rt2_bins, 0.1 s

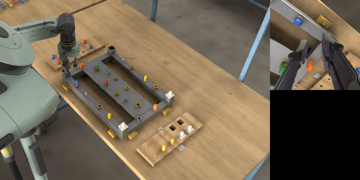R 509 154 113, 0 0 -100, -49 87 0, 26. Base. Camera -139 -736 1146, 54 42 -73, 67 -74 6

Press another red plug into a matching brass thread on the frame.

0 133 144 126 127 128 128 199 128 128 128
